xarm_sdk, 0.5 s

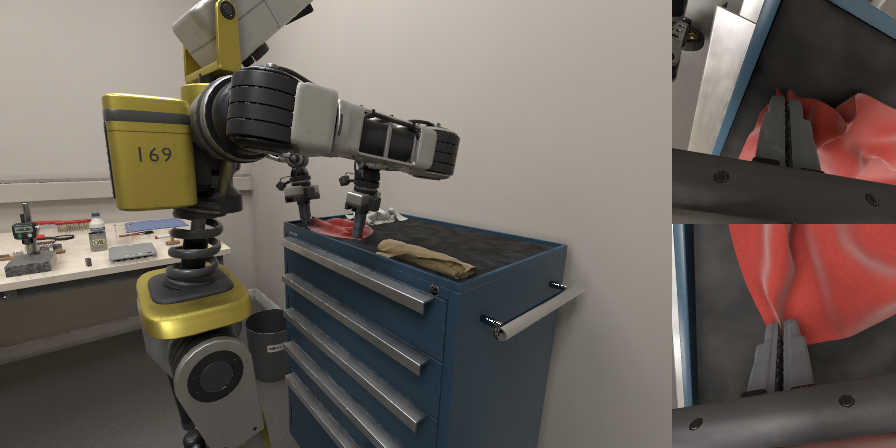R 423 63 409, -6 17 -98, 93 38 0, 3. L 376 273 409, 5 -17 -98, 97 23 1, 2. Base. Camera -117 -626 614, 55 81 -20, 83 -56 0
right.set_servo_cartesian([423.5, 63.3, 409.0, 179.7, -10.3, 112.2])
right.set_gripper_position(21)
left.set_servo_cartesian([375.8, 272.9, 409.0, 179.7, 10.1, 103.3])
left.set_gripper_position(15)
base.move(0.0, 0.0, 0.0)

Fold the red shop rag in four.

right.set_servo_cartesian([424.9, 60.9, 421.0, 179.8, -9.8, 110.2])
right.set_gripper_position(40)
left.set_servo_cartesian([379.0, 272.4, 421.0, 179.7, 10.1, 102.3])
left.set_gripper_position(0)
base.move(0.0, 0.1, 0.0)
